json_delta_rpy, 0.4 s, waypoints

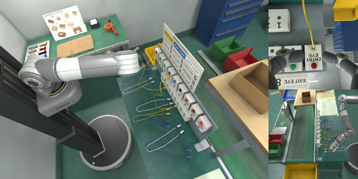R 633 127 984, 84 -10 -54, 17 98 9, 34, tips 0 -30 157, 30 122 159, 0 28 160, -30 120 161. Base. Camera 286 -576 1781, 17 53 -83, 87 -48 -13

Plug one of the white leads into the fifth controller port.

{"arm": {"position": {"x": -60.0, "y": -62.0, "z": -10.1}, "rotation": {"roll": 1.4, "pitch": 4.1, "yaw": 2.2}, "thumb": {"thumb_x": 0.0, "thumb_y": 0.1, "thumb_z": 0.2}, "index": {"index_x": 0.0, "index_y": 2.6, "index_z": -2.5}, "middle": {"middle_x": 0.0, "middle_y": 0.8, "middle_z": -0.1}, "ring": {"ring_x": 0.0, "ring_y": 4.2, "ring_z": -3.8}}, "base": {"forward": 0.1, "left": 0.0, "turn_left": 0.0}}
